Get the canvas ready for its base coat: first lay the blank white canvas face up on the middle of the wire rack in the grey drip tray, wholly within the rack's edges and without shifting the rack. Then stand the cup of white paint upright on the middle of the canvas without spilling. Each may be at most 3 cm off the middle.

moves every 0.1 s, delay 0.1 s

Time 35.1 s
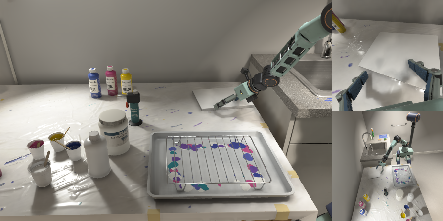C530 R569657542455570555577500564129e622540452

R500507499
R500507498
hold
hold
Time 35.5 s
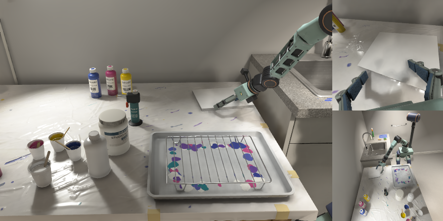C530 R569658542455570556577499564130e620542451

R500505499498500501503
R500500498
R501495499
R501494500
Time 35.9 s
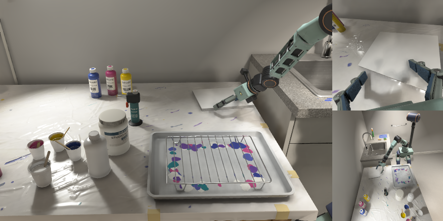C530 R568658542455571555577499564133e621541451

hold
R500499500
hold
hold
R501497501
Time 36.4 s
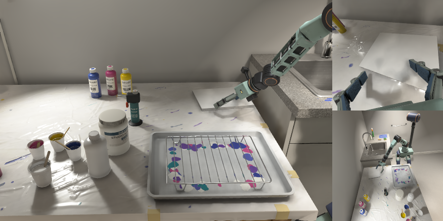C530 R569656542455571554577500564133e623540452

R502494502
R505494506500501500500
R508495510500502500497
R512497515500503500500
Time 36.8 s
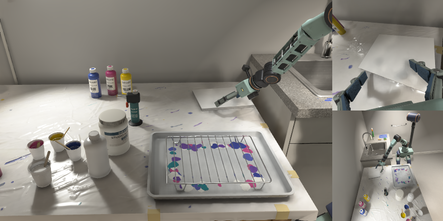C530 R570654544455571555578500563133e624539452

R515499518500504500497
R515502519500504500500
R513504517500503500500
R511506513500502500500
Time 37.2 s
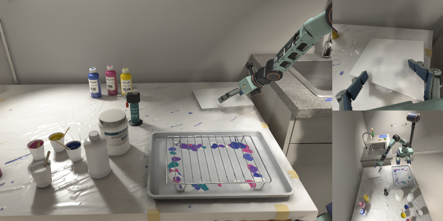C530 R576654551458571557581500559129e627540456

R508507508500502500500
R503508504
R501509502e497506503
R501508501e497505502
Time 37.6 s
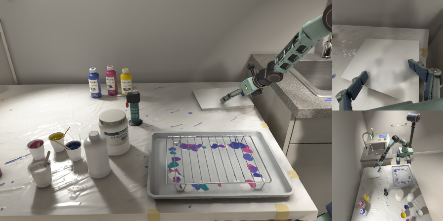C530 R579657555460571558582500557129e627542459

R500507499e497504502
Re499503502
R500507499
hold
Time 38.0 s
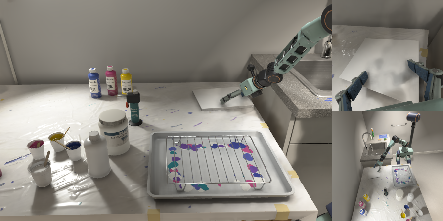C530 R579658555460570559582500557130e626543459

hold
R495508495498502500500
R489508491498504501500
R482510486497506502500
R476510482497508502500
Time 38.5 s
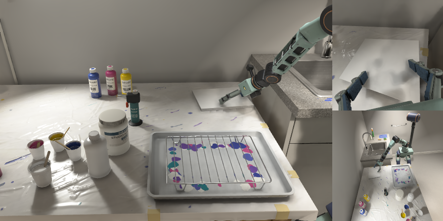C530 R577658554461570560584500554131e624544457

R471511477496511501500
R468512474496512501500
R468511475497512502500
R468511474497513502500
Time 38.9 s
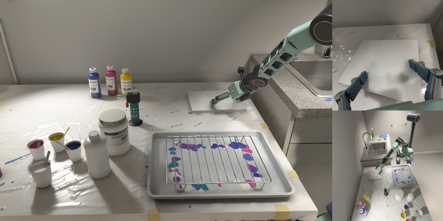C530 R567658547471571564591500542131e610547444

R467512474496513502496
R468512475496513502500
R467512475497513503500
R467512475497513503500
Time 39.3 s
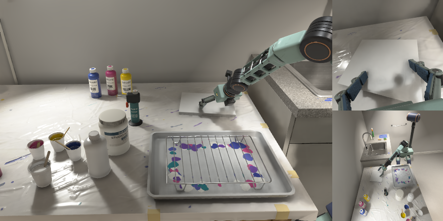C530 R554657537484572567597500524131e599554429

R467512476497513503500
R469513479497513502500e485529487
R476513483498512501500
R486513486498512500500
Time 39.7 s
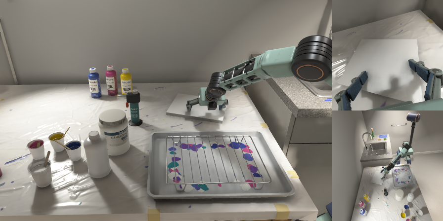C530 R541657528497573568600500505131e591565422

R501513490497514499500
R514513493497516499500
R527513496497518499500
R534513496497519498500
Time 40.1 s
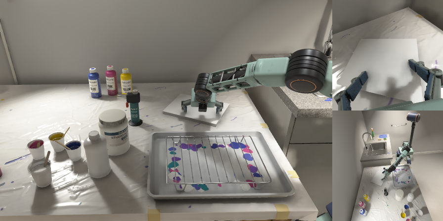C530 R539657525509574566599499487131e589571421

R536513496497519498500
R536513495497519498500
R533513495497518498500
R528513495497516498500
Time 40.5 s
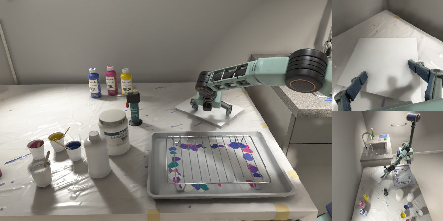C530 R552657523524576560593500462131e589571422

R524513495497513498500
R519513495497510498500
hold
R508513498498504497500
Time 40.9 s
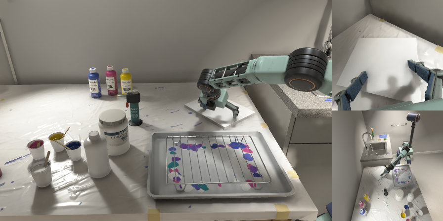C530 R560658522533577554585501447132e590571423

hold
hold
R510512497497505498500
R514512496497508498500
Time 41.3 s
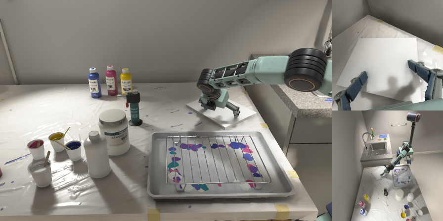C530 R560658522534577554584500446132e590571423

R518512494497511498500
R520511492497514498500
R522511491497516498500
R523511490497517498500e499512508
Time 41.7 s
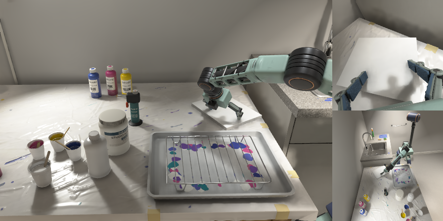C530 R565658520540578548576501435131e590571425

R524511489497517498500
R523511488497517499500
R523511487497517499500
R522511487496517499500
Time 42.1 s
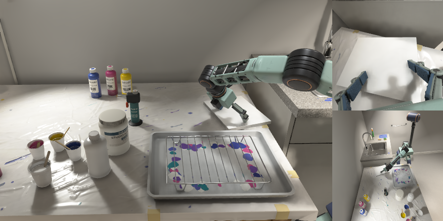C530 R573658516549579537559501419131e590572427

R520511487496516499500
R518511488496515499510
R515510489497512498505
R511509492497508498500
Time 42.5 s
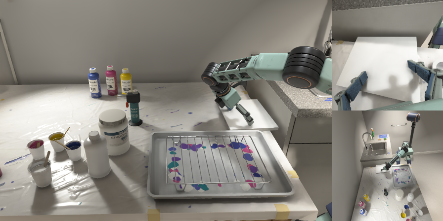C530 R580658512555580524540501408135e591571429

R507507494497505498497
hold
hold
R503508497497501499496
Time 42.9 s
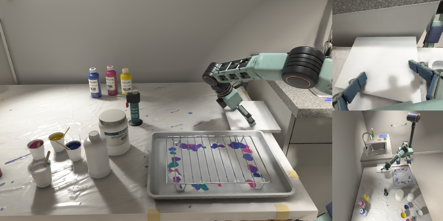C530 R583658510557580520533500406137e591572430

R503508497497501499508
hold
R503508497498501498509
R503507497498501499507
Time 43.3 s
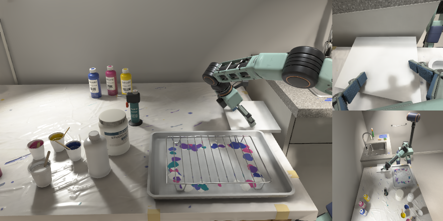C530 R583658510556580520533500406137e591572430

hold
hold
R503502498497501498508
R503495497498501498506
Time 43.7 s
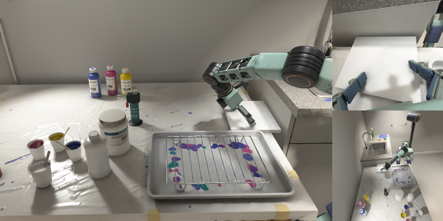C530 R583658510556580520533500406138e591571430

R503487497499500500507
R503480497501500502490
R504480495505501505493e503476480
R506484491508501507481e504471469
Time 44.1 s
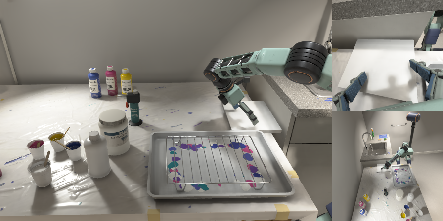C530 R584653509556580519533500406134e592567428

R509487487511502509500e507467461
R511490485512502511478e510467458
R512493484513502513500e512469456
R512493483514502513486
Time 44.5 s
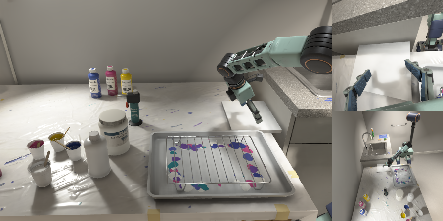C530 R587648504545584531529519406107e595553413

R512493483514502512500
R512493484513502512482
R513494485513502512500
R513493484514503512482
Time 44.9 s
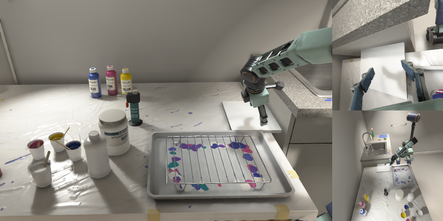C530 R593645497529583547521543412087e602542394

R512493484514503512500
R512495484514502512486
R513499484513501510500
R514503483513501508492
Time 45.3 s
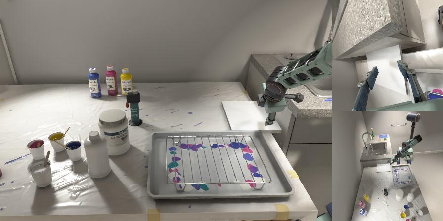C530 R597642491517577562509561421068e608540376

R516508483513500505500
R517514483512500503496
R517518483511499502500
R516519485511499501500
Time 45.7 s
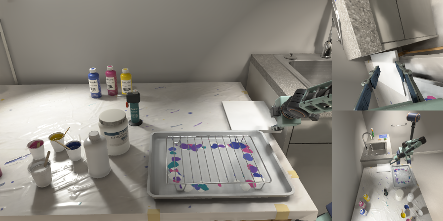C530 R605645482509563577501577437052e610552357

R513518490511499501500
R510517495510500500500
R507513500507500500500
R503508503504500500497
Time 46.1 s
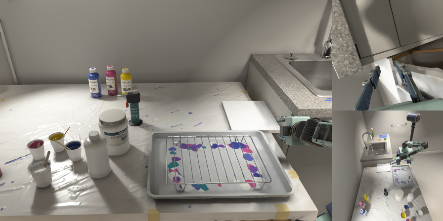C530 R611653478507549587500587451052e612575341

R501504503502500500500
hold
hold
hold
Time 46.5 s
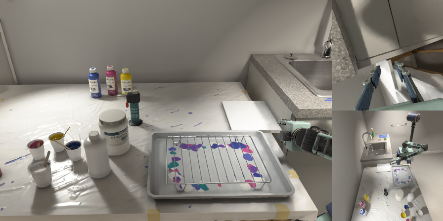C530 R611655479506545589500589455049e612583339

hold
R500502503
R500504508
R499507513
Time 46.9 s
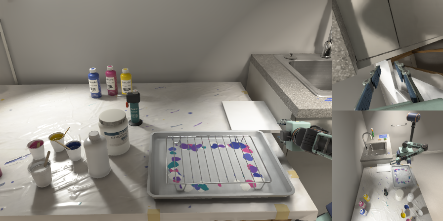C530 R611655479506545589500589455049e611583340

R498508516
R499509519
R500509520500500500496
R500506517501500500500
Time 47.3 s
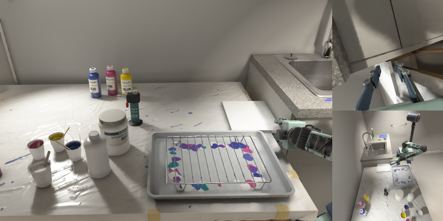C530 R611659486506545589500589455049e604584347

R500500513502500500486
R500490508504500500500
R499482505507500500484
R500476503509500500500
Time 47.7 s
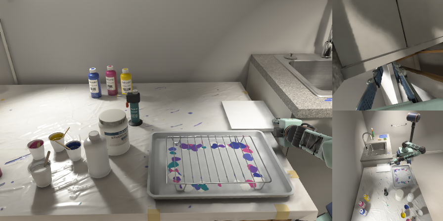C530 R611658492507542590500591458033e600588352

R500474502509500500490
R500478501508500500500
R500484501507500500500
R500490501
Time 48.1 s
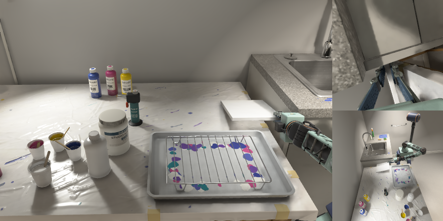C530 R611648493507531595500595469018e606597344

hold
hold
R500500500500499500482
hold
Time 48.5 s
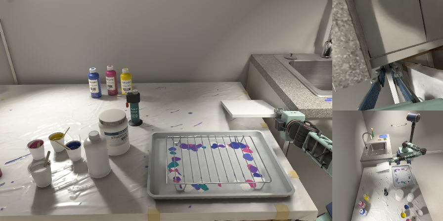C530 R611646493507528596500596472017e607600343

hold
hold
hold
hold
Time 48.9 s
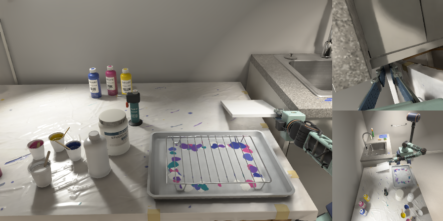C530 R611646493506528596500596472015e607599343

R496494497501500500500
R492486493503499500500
R486477488505497501500
R483471486506496502500
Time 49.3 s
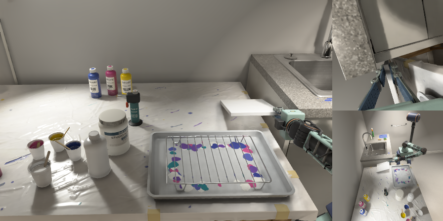C530 R608642491505526597501597474015e609599341

R481468485506496502500
R482469486506497501500
R485475488505497501500
R488482491504497501500
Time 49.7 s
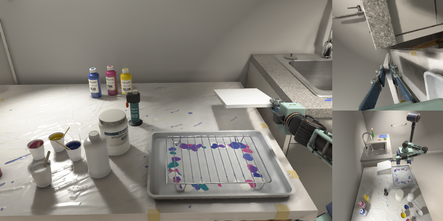C530 R601629485500519598501598481015e618601332

R494490496
R498496499502500500500
hold
R500500500
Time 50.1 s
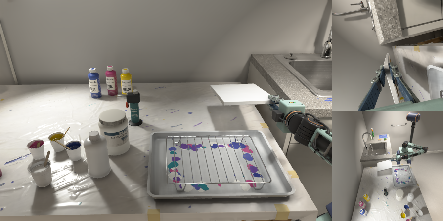C530 R598625483498516599501599484015e621602330

R499500499501499501500
R494497494501497501500
R486493487501495501500
R476488480501492501500
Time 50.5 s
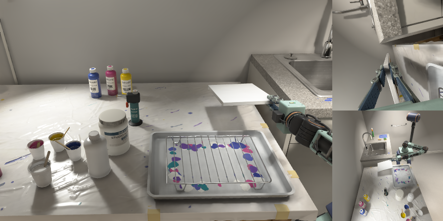C530 R596624481495516599501599484015e623602329

R469485474502489501500
R465483470502487502500
R462482467502485502500
R461481467502485501500
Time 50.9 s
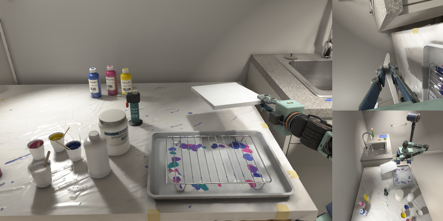C530 R582618470478514596502599486015e632598323

R461481467503486501500
R461481467502486502500
R462481467502485502500
R461481467502485502500
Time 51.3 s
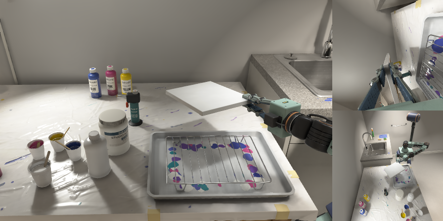C530 R565610455457512589504599489015e641593319

R461482467502486501500
R459483469502486501500
R458486472501486501500
R455490476500487501500e490473508
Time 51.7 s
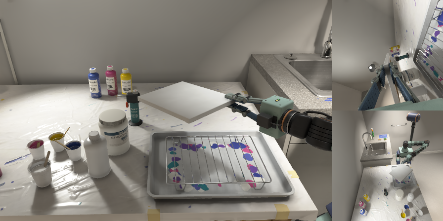C530 R550603442440510580506599492015e645585318

R453493479500487500500e483470513
R451496484499488499500e478475515
R450497485499488499500e475476519
R448498485499488499500e474476521
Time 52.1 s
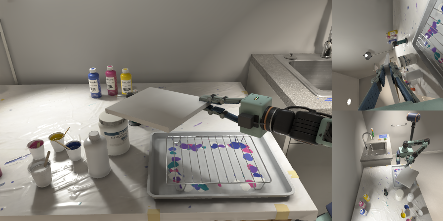C530 R526599432425512565509599492015e639573323

R449498485498488499500e474478523
R449498485498488499500e474478525
R449498485498488499500e473480528
R450498486498488499500e473482530
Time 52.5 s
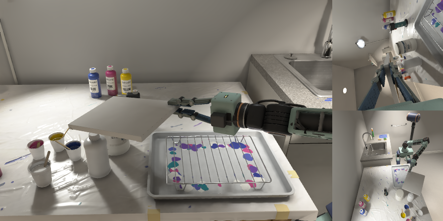C530 R503598426415515551513599493015e627562334

R449499486498488498500e473484533
R452501488497490498500e474486535
R454503489496491498500e475488536
R457505492495493497500e475490538
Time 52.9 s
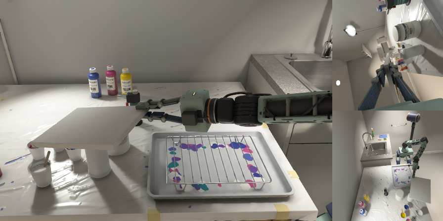C530 R482598420409520536518598492015e616555348

R459508495493496497500e475493540
R461509497492497497500e477496541
R461510497492497496500e476499545
R463510498491497496500e477501549
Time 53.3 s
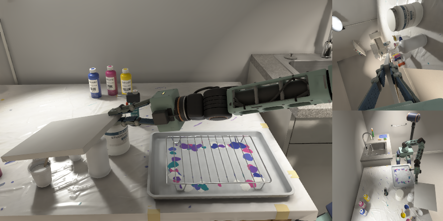C530 R463602418409529528525595484015e605552365

R462509498491498496500
R464509498492498496500
R467508498493498497500
R474505500494498499500
